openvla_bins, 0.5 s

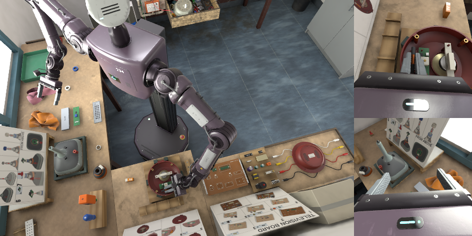R -732 -106 1125, -33 92 22, -90 -38 21, 110. L -57 410 1138, -69 46 56, -24 -87 42, 9. Base. Camera 1255, -3 -42 -91

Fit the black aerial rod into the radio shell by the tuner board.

128 130 127 128 128 128 255 130 124 118 128 128 128 0 128 128 128
